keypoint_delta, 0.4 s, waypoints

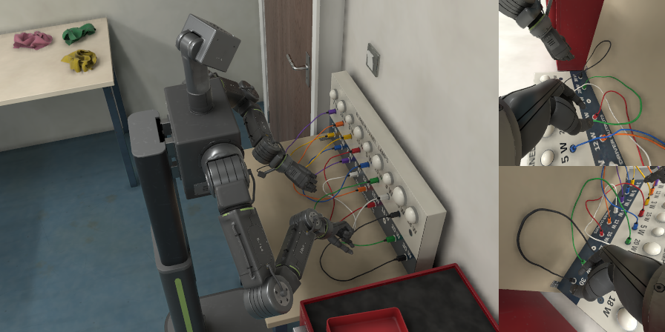R 225 1310 1071, 70 61 -38, 24 30 92, 12, tips 13 22 104, 12 56 105, 6 37 62, -9 34 55, -18 33 50. L 127 1278 1309, 60 73 33, -49 1 87, 11, tips 13 -23 104, 13 -56 105, 5 -37 62, -9 -33 56, -18 -33 50. Base. Camera 1440, -4 67 74, 100 6 0

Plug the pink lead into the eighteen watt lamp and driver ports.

R402517509462511472483499465t500500500i500500500m500500500r500500499l500500500 L377562592512450546530435551t500500500i500500500m500500500r500500501l500500500 B500500500
